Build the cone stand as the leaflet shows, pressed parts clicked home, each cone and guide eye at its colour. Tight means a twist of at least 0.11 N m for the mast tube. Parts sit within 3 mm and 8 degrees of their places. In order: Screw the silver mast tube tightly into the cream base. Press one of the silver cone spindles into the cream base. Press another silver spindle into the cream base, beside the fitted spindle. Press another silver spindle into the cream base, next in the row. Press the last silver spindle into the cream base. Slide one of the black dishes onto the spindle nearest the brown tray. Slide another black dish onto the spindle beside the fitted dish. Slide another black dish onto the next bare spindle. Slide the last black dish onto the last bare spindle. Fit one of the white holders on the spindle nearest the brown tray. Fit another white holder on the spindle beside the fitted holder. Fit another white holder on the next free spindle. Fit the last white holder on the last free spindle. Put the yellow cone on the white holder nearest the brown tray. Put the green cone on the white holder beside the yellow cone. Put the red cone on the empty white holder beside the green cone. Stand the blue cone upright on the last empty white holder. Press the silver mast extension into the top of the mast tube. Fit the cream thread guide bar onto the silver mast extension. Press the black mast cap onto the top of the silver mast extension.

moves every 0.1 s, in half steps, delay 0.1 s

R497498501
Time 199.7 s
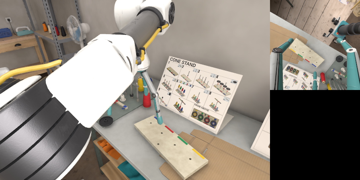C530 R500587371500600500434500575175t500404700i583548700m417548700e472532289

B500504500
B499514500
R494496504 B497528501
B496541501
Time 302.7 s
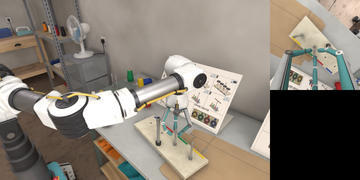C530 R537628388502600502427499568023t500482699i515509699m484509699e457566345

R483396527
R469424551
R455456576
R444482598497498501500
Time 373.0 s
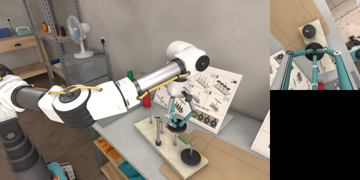C530 R538622388500600498406501534013t500485698i510505698m489506698e459566349

hold
R496498500i483487491m516486492
hold
hold
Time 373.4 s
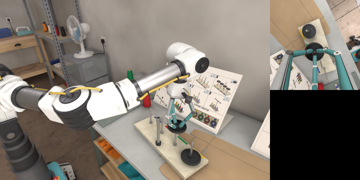C530 R538623388501600498406501534013t500485698i510505698m489506698e459566348

hold
R494498504497500501500
R491500505496500500500
R491502505
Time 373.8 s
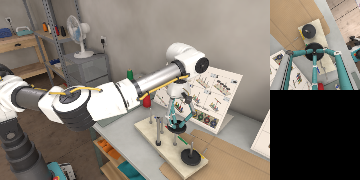C530 R538623388500600498406501534013t500485698i510505698m488505698e459566349

hold
R496500500
R496500500i484486492
R496500500
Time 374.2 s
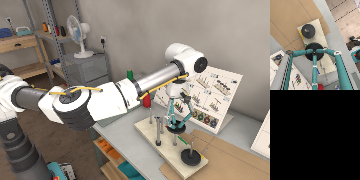C530 R537624389500600496406502534013t500485698i510505698m488505698e459567349

hold
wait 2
R497502501
R497506501
R497510501
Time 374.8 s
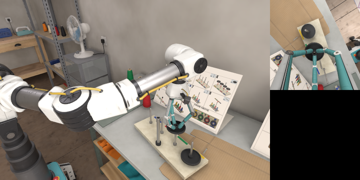C530 R537624389500600497406502534013t500485698i510505698m489505698e459567348

R496510500
R496506500
hold
hold
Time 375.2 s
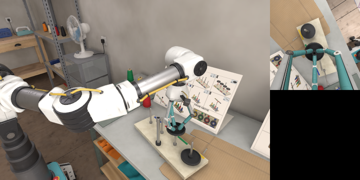C530 R537627388500600496406502534013t500485698i510505698m489505698e459568348

hold
R496510500
R496524498
R496542498
R498554499
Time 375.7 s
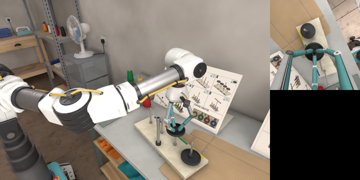C530 R537629389500600497406502534013t500485698i510505698m489505698e458568348

R497560501
R496562500
R496554500
R496544498
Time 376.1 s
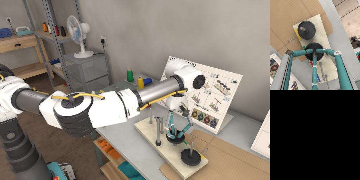C530 R537639388500600496406501534013t500485698i510505698m489505698e458571347

R498532499
R496524500
hold
hold
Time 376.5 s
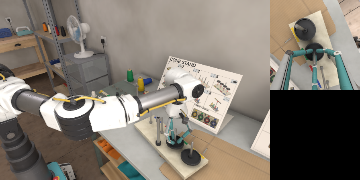C530 R537646388500600496406502534013t500485698i510505698m489505698e458573347

hold
Rt500514495i489489494m512489495
Rt500505499i496496499m504496499
Rt500499500i500501500m499500500
Rt500499500i501501500m499501500
Rt500499500i501501500m498501500
Rt500498500i502501500m498501500
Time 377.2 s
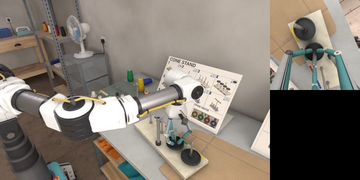C530 R537647388500600497406502534017t500483699i512506699m487506698e458573347

Rt500494500i507504500m494504500
Rt500490500i511507500m490506501
Rt500490501i511507501m490507502
Rt500492501i508506501m491507502
R497496501t500498501i503503501m495504502
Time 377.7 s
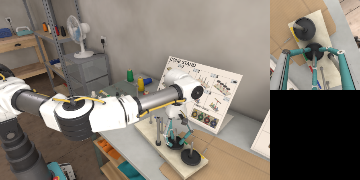C530 R537647388500600497406502534036t500474699i522512699m480511698e458573347

R498482499t500505499i494497499m506497499
R498462499t500513497i485492496m516491496
R497428501t500518494i477487492m524486491
R497398501t500497502i505503502m494503502
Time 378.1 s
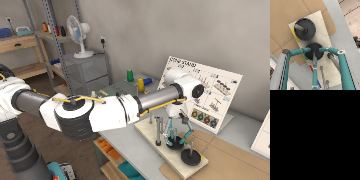C530 R537645388500600496406501534027t500478698i517510698m484509698e458573347

R495376502m485508505e506460514
R495364502i515509505m483509505
R484364510i505503501m495503501
R471374519i501500500
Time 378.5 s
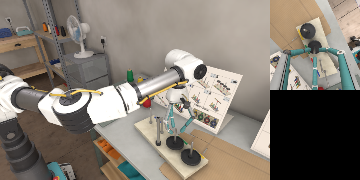C530 R537626388501600497406502534037t500475700i521512699m478512700e458567348

R445404540499502502500
R420436559499506502500m501500500
R402470575500508500500
R392494581500508500500
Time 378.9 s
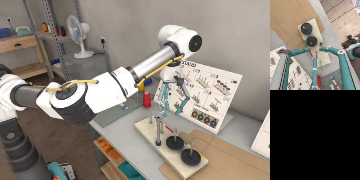C530 R530608394500600497407502536038t500475700i522513699m477513700e458562348

R387512583502508501500
R386522585501508503500
R386528585501508503500
R388532586501506503500
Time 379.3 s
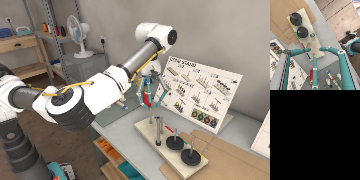C530 R512609408501600497408503540038t500475700i522513699m478513700e457565345

R388534586504506502500e503506504
R386534585504506502500
R387532583504508502500
R387532583501508503500
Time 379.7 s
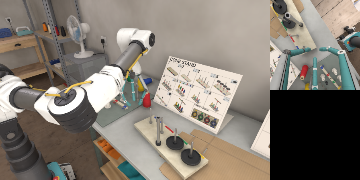C530 R493615423501600497410502544038t500475700i522513699m478513700e457566346

R389534584501508503500
R390534585501506503500
R389532584502506501500
R389532584502508501500e523506562
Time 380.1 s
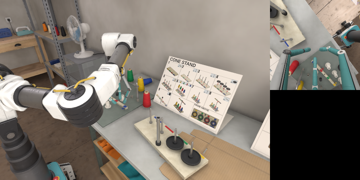C530 R474621437501600498412502548038t500475700i522513699m478513700e461567353

R389532584502508501500e523504567
R389532584502508501500
R389534584504506502500
R389534584504506502500
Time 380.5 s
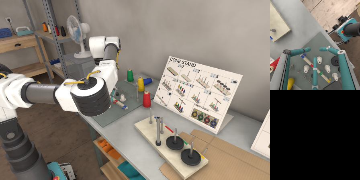C530 R455627452501600498414502552038t500475700i522513699m478513700e465568366

R387532583502506501500
R390532582502508501500
R397532577502508501500e505512605
R410532568e500512593
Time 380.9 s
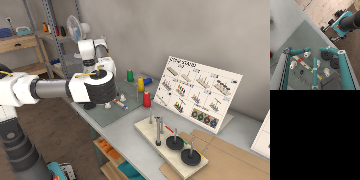C530 R436633466501600499416501555038t500475700i522513699m478513700e468570386

R432538549502504501500e497516567
R453544533
R475542515
R488534506
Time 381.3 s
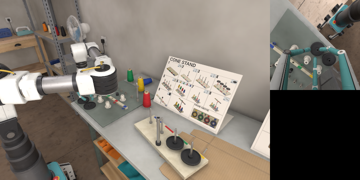C530 R424640476500600499418501557038t500475700i522513699m478513700e468573400

R496522503
R497516501
hold
hold
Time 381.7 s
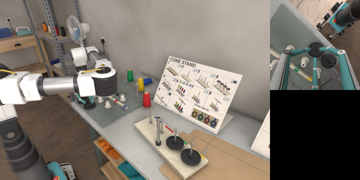C530 R423645477500600500418500557038t500475700i522513699m478513700e468575401

hold
hold
R492510503
R489524504
R489534504
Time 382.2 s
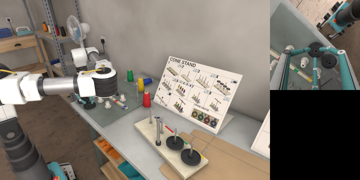C530 R422646477500600500418500558038t500475700i522513699m478513700e468576401

R492536503
R495524502
hold
hold
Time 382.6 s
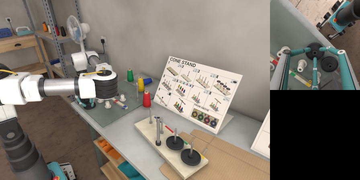C530 R421652477500600500418500558038t500475700i522513699m478513700e467579402

hold
Rt500504500i498499500m503498500
Rt500510500i493496500m508495500
Rt500512500i490494500m511494500
Rt500506500i491495500m505497500
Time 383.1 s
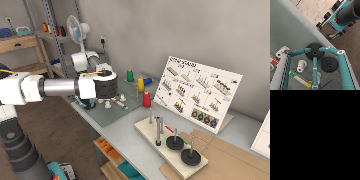C530 R421652477500600500418500557030t500480700i520511700m481511700e467579402

Rt500503500i495498500m504498500
Rt500505498i496498498m506496498
Rt500512495i490494495m514492494
Rt500514495i486492494m516490493
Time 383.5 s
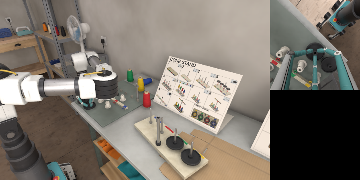C530 R421652477500600500418500557016t500486700i513508700m487508700e467579402

R498496499t500508497i490494496m510493495
R498482499t500510497i486491495m513491495
R498466499i485491494m514491494
R504450495t500511496m515491494
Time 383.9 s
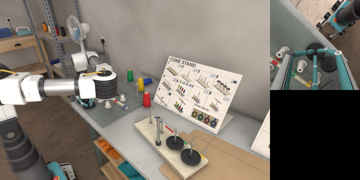C530 R421651477500600500418500557014t500488699i513507699m488507699e467578402

R515442487
R537446473
R560456458500498500500
R583466442498494499500e503480402
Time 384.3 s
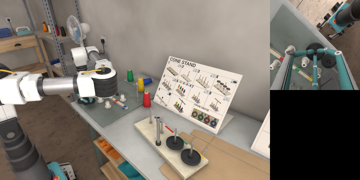C530 R424643476500600500418500557013t500489699i513508699m489507699e468575399

R597472431498494499500e498482384
R606472427498494499500
R610470424500494500500
R610468424498494499500
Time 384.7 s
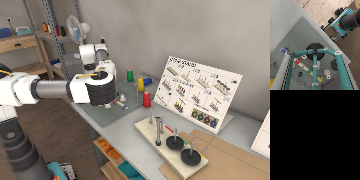C530 R440638465500600500416500555013t500489699i513508699m489507699e468572381

R610466424498494499500
R608466423498494499500
R607466425499494497500
R608464423499494497500
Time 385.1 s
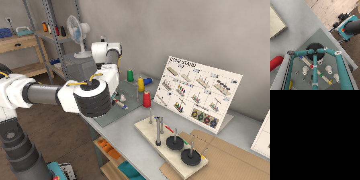C530 R460633452499600499414500552013t500489699i513508699m489507699e465570364

R609464426499494497500t500510497i484490493m515492494
R610464424498494499500
R610464424500494500500e481488456
R610464424500494500500e482486463
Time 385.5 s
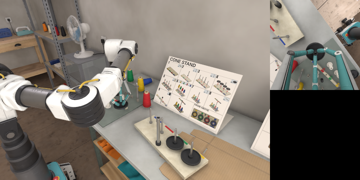C530 R479627439500600499413500549013t500488699i513507699m489507699e461569354

R610464424499494497500t500511496i484491493
R607462425499494497500i483491493m516491494
R607462425499494497500t500512496i482490493m517491493
R606460427499494497500t500514495i480489491m520489492
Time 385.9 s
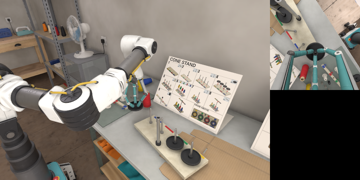C530 R499622426499600499411500545013t500488699i513507699m489507699e459567349

R605460429499494497500t500516494i478487490m522488490
R594470434499494497500
R580486443499494497500m521488491
R557512459
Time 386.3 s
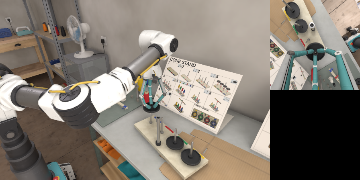C530 R517616413500600500409500542013t500489698i513507699m489507699e459565350

R534532474
R515538487
R504532495
R498520499
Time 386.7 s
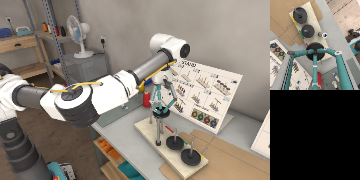C530 R526621408500600499408500540013t500489698i513507699m489507699e459567350

R497512501
hold
R496502500
R496498500
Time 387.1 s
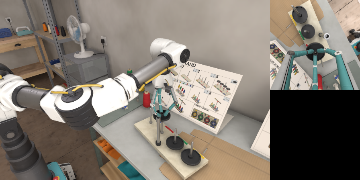C530 R526623407501600499409501540013t500489698i513507699m489507699e459567350

hold
hold
R499500502498500504500
R501502503499500506500
R501508503
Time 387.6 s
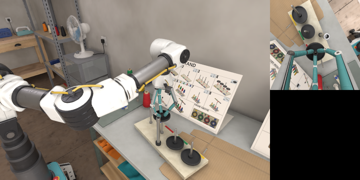C530 R526624407500600499409500540013t500489698i513507699m489507699e460567351

R499512502
R497512501t500515495i477488490m521489491
R497512501
hold
